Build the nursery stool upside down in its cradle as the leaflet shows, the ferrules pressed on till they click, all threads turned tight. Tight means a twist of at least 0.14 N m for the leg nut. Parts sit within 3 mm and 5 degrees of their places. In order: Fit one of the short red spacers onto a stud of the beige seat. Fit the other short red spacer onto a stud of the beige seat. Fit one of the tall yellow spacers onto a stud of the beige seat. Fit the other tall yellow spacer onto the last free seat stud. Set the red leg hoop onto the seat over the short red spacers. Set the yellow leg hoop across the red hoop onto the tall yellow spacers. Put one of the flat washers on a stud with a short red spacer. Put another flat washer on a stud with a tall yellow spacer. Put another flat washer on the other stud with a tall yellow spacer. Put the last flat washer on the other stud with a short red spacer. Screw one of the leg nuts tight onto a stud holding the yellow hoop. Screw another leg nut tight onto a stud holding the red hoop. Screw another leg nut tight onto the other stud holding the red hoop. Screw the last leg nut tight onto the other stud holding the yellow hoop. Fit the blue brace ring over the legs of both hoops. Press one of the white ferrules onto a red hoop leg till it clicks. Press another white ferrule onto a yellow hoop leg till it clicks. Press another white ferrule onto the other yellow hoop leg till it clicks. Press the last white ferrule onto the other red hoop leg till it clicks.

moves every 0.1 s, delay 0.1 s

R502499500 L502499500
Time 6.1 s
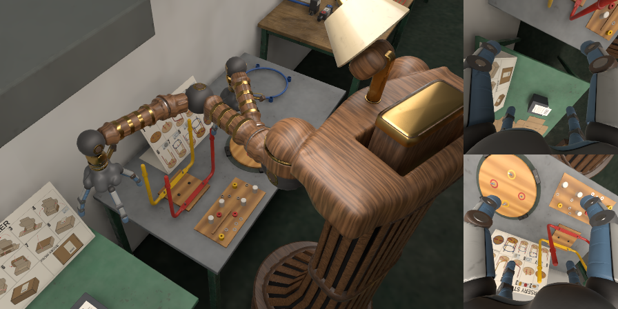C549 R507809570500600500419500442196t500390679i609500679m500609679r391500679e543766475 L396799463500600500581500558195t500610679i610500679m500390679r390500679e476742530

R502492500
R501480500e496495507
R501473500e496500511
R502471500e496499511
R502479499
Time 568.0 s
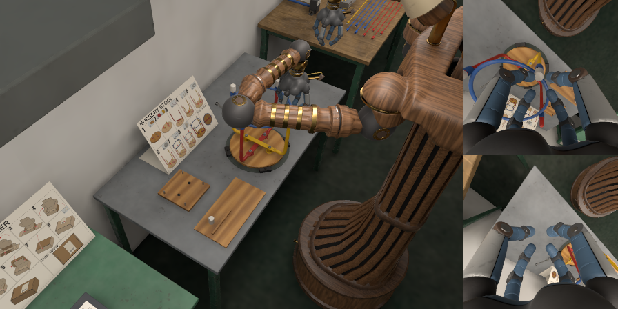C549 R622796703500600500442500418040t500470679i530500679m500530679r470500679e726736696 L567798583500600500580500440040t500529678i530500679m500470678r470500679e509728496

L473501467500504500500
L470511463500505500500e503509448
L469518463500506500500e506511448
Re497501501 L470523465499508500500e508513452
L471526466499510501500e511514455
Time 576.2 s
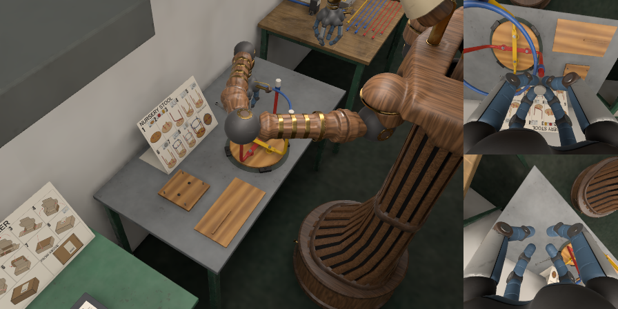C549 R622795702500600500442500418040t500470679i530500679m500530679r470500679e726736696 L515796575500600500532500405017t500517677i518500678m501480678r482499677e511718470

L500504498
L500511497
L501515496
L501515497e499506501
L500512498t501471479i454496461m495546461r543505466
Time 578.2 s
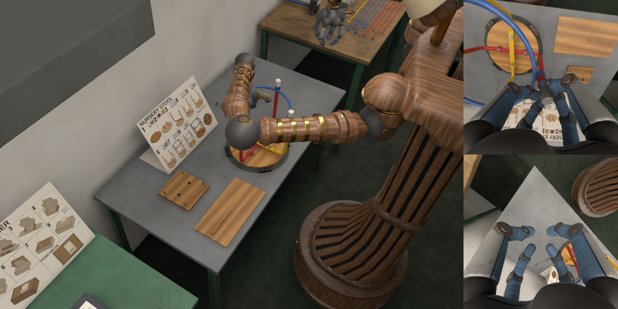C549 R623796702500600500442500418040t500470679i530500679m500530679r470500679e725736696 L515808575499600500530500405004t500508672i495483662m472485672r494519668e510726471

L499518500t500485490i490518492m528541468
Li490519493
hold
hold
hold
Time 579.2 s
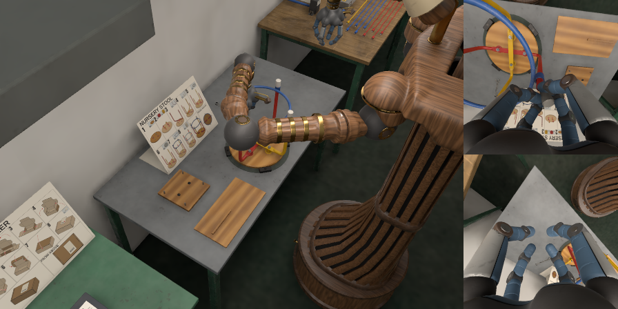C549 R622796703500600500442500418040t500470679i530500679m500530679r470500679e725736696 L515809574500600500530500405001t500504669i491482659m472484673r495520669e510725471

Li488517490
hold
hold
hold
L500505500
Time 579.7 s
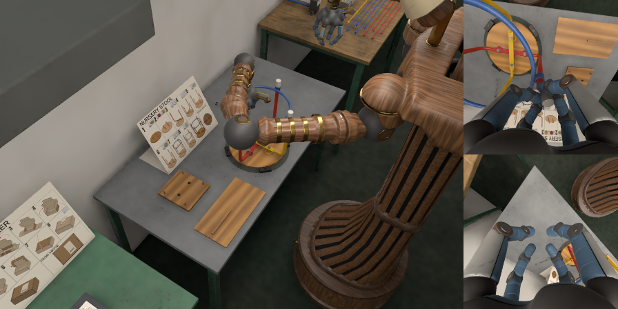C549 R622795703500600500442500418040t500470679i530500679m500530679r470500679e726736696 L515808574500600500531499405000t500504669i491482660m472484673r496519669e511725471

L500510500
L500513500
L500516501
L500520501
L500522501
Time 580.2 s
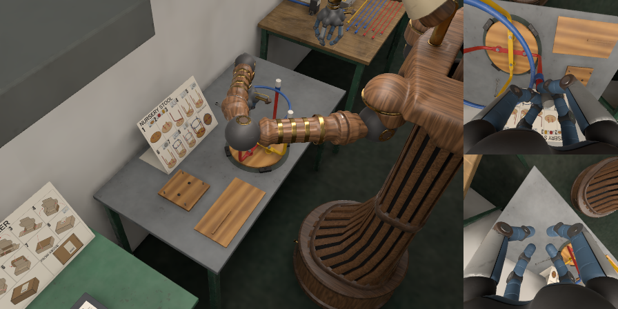C549 R623795702500600500443500418040t500470679i530500679m500530679r470500679e725736696 L515809574499600500531500405000t500503667i490482659m472484673r496519669e511726470

L500523501t500487492i490518492
hold
Lt500489495i493518495r529480474
hold
L501518503
L501513503
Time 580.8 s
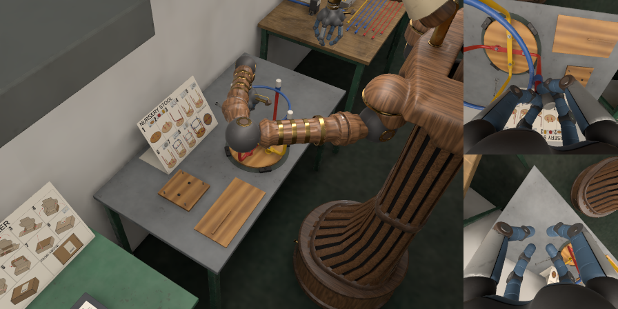C549 R622795702500600500442500418040t500470679i530500679m500530679r470500679e725737697 L515810573498600500531501405000t500502665i488482657m472484673r494520670e511726470

L501508503
L502503503
L502499503
L502498503
Lt500488492i492518494r531480472e499499505
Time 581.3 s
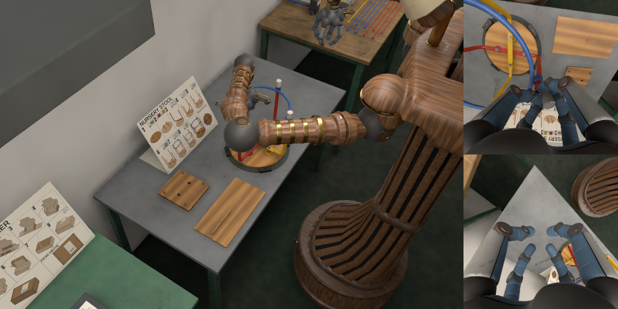C549 R622796702500600500442500418040t500470679i530500679m500530679r470500679e725737696 L514809573500600500531500405000t500502668i489482658m472484674r493520672e511726470

hold
Li491517493
Li490515491m527540468r531480473
Li489515491
L501502502m527540469r530480474
L501506502
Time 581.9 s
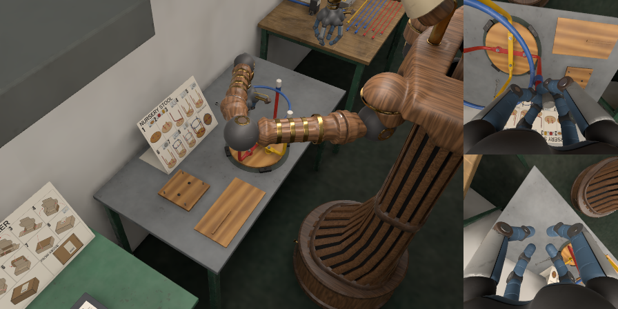C549 R622795702500600500442500418040t500470679i530500679m500530679r470500679e726736696 L515809573500600499531499405000t500500667i490484659m473484674r494520671e511725470

L501510503
L501514503t500491494i491516493m527541468r530480474
L500517503r529480475
L500516503i492515495m527539469
L500519503i493515496
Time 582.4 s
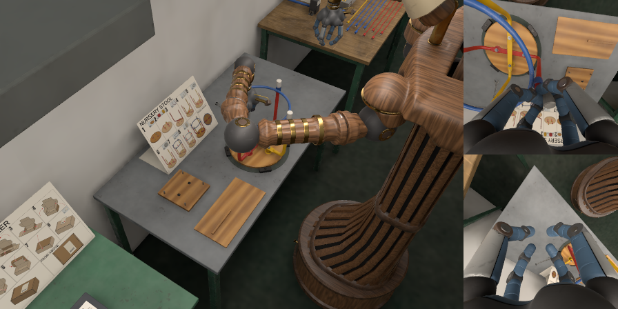C549 R622795702500600500442500418040t500470679i530500679m500530679r470500679e725736696 L515811573500600500531500405000t500499666i488485656m473486673r494521670e511727470

L500518503i494515498r530478474
Lt500486494i490515500m527545467r536478472
Li494515504m526544467
hold
Lt500488491i496515504r537476471
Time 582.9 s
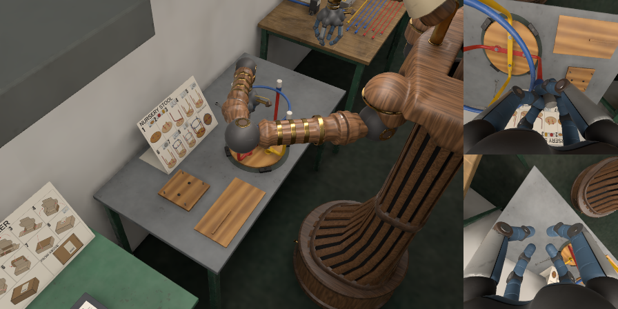C549 R622796702500600500442500418040t500470679i530500679m500530679r470500679e725736697 L516812574498600500531501405000t500496667i482485650m472488674r493524670e510728471

L498509500t500486490i494515503m528546464r539476470e500503503
Re499499501 L498505500e499500503
L499501500t500486490i494515502m528547464
L499498500
L500498500t500487489i495515500m527548462
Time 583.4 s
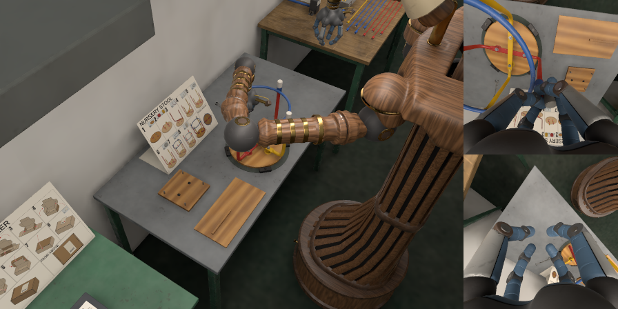C549 R622795703500600500442500418040t500470679i530500679m500530679r470500679e725735697 L515812574499600500531500405000t500493668i479485652m473487675r497526670e510727471

hold
L501499500t500487488i495515498m527549460
hold
hold
Lt500505504i508511504m522530482r511483495
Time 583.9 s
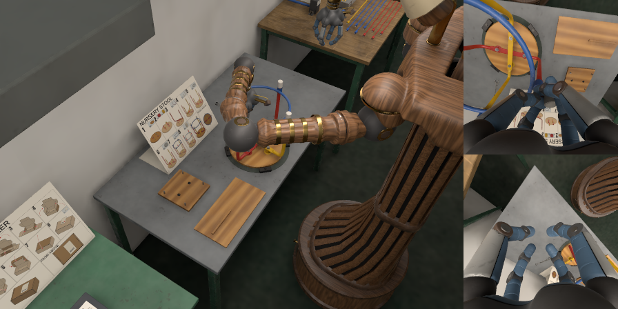C549 R622795703500600500442500418040t500470679i530500679m500530679r470500679e726736696 L515812574500600500531500405000t500492668i479484653m473486676r501526668e510727470

Lt500529518m514492504r500487502
Lt500539520i506511503r501487501
Lt500541518i503511500m514491503r506486497
Lt500519508i502511499m514491502r516485492
Lt500498498i501511497m514491501
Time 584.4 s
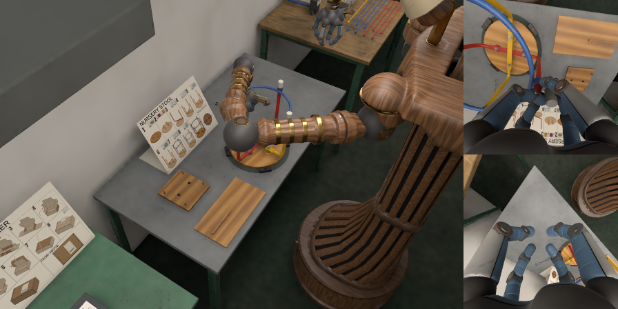C549 R622795702500600500442500418040t500470679i530500679m500530679r470500679e726736696 L514812574500600500531500405017t500515684i486489654m480479679r485528676e510727470

Lt500486494i497511495m514491501
Lt500487494i493511492m514491500r520485491
Lt500489495i489511491m514491499r519486491
hold
Li492511496m497491499
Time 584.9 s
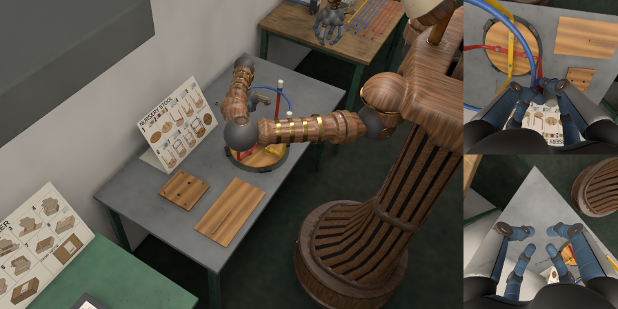C549 R622795703500600500442500418040t500470679i530500679m500530679r470500679e726736696 L515812574500600500531500405025t500508680i488489653m503464680r489527674e510727471

Li490511495
Li490511494
L500500499i489511490
L500496499i489511487
L500492498i490511488
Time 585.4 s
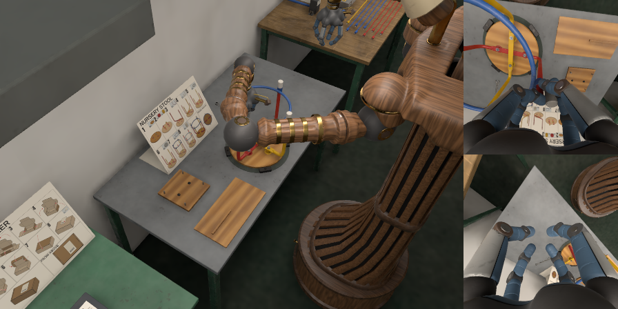C549 R622796703500600500442500418040t500470679i530500679m500530679r470500679e726736696 L515811574500600500531500405032t500507679i485489654m500455679r490527673e510727471

L500489498
L501489498
L501490499
L500490499
L500489499
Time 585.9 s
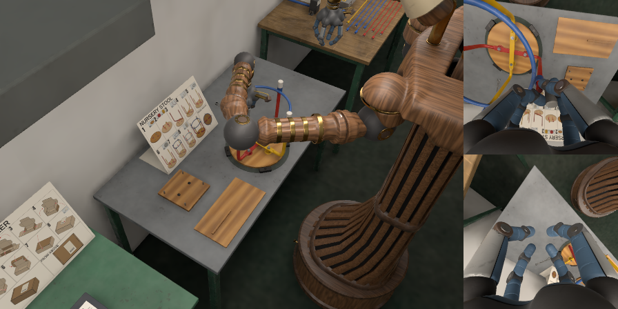C549 R622796703500600500442500418040t500470679i530500679m500530679r470500679e726736696 L515806574500600500531500405032t500506679i484488654m500455679r490527673e511725470

L500489498
L500490498e500494502
L501491499e500494502
L501494499e500496502
hold
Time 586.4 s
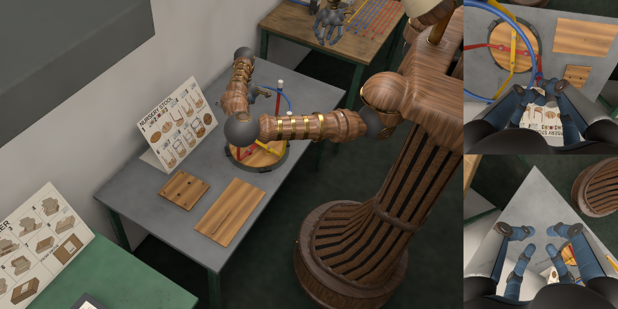C549 R622795703500600500442500418040t500470679i530500679m500530679r470500679e726735696 L515801574500600500531500405032t500506679i484488654m500455679r491527673e511721470

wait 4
L500499498
hold
hold
hold
L495495493
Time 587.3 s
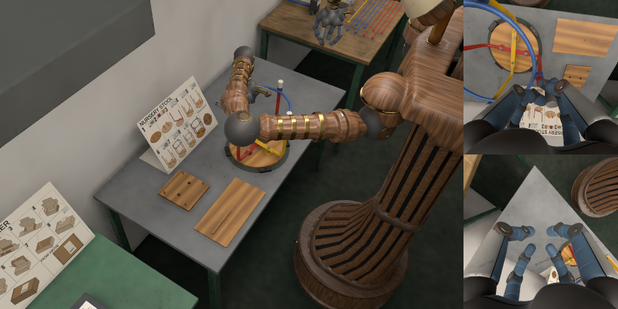C549 R622796703500600500442500418040t500470679i530500679m500530679r470500679e726736696 L515800574500600500531500405032t500506679i484488654m500455679r490527673e511720470

L488491486
L482496480
L477505476e504504481
L476512475e504506482
L477515476
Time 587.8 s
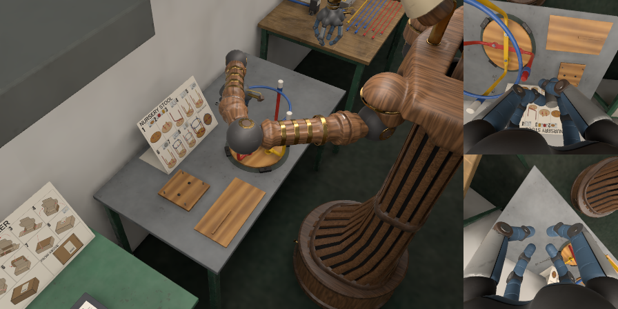C549 R622796702500600500442500418040t500470679i530500679m500530679r470500679e726736696 L506800565501600500531500405032t500506679i484488654m500455679r490527673e513721462

L478519478
L480522480
L481523481e503512489
L482524481e503511490
L482525481
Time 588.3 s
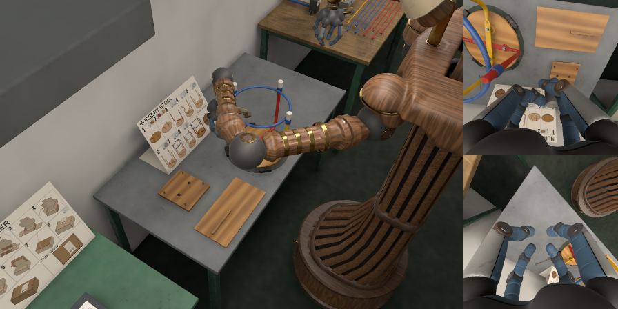C549 R622796702500600500442500418040t500470679i530500679m500530679r470500679e726736696 L494812554501600500531500405032t500506679i484488654m500455679r490527673e515727453

L483525482
L483526482
L482526482
L482525482e502512496
L483525482e502512497
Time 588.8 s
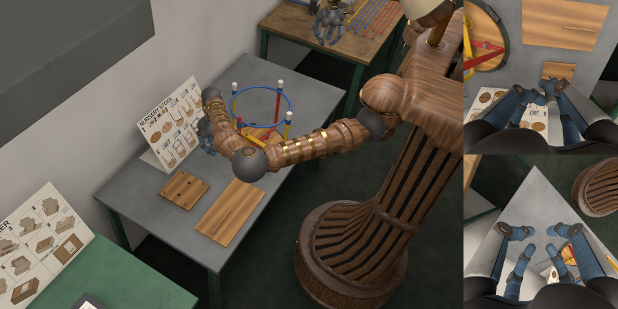C549 R622796702500600500442500418040t500470679i530500679m500530679r470500679e726736696 L484827545501600500531500405032t500506679i484488654m500455679r491527673e517736448

L483525482e503514495
L483526482e503516496
L483525482e502514498
L483525482e502515499
L483525481e502514499
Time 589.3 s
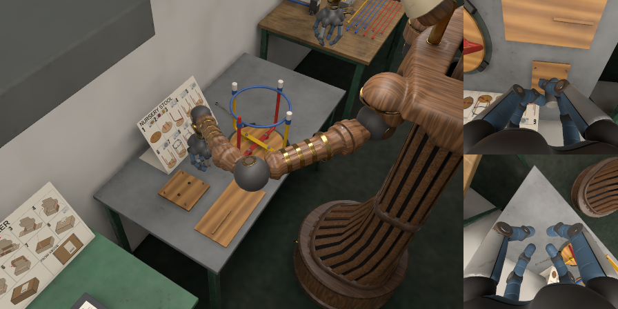C549 R622796702500600500442500418040t500470679i530500679m500530679r470500679e726736696 L473842535501600500531499405032t500506679i484488654m500455679r491527673e519743445

L482524482
L483525482
L484526482
L484527483
L484527484e501514505
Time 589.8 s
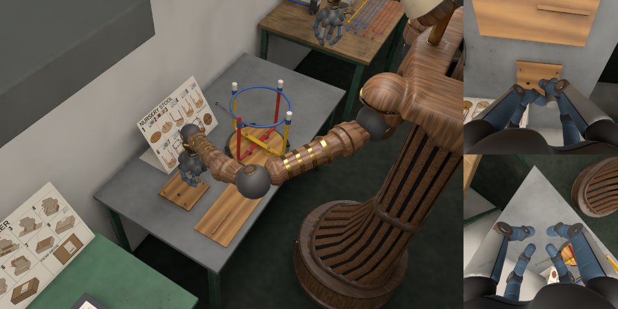C549 R622795702500600500442500418040t500470679i530500679m500530679r470500679e726736696 L464856525501600500531500405032t500506679i484488654m500455679r491527673e520752444

L487529486e500516508
L489530488e501518508
L493528492e501518509
L497524496e501514508
L501514499
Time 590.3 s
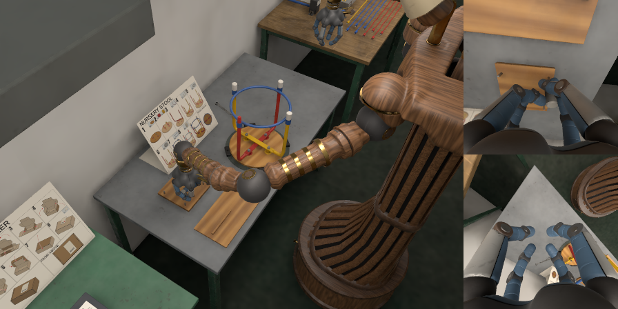C549 R622795702500600500442500418040t500470679i530500679m500530679r470500679e726736696 L457873519501600500531500405032t500506679i484488654m500455679r491527673e521761447

hold
hold
L501499499
hold
hold
L500499500
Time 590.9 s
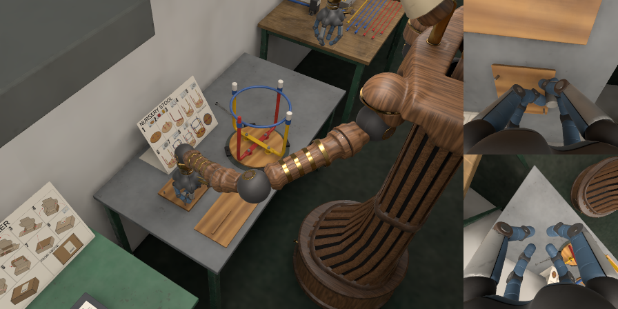C549 R622795702500600500442500418040t500470679i530500679m500530679r470500679e726736696 L457875519500600500531500405032t500506679i484488654m500455679r491527673e521763448

L500499501
hold
hold
hold
L504499505500496500500
L507499512500492500500
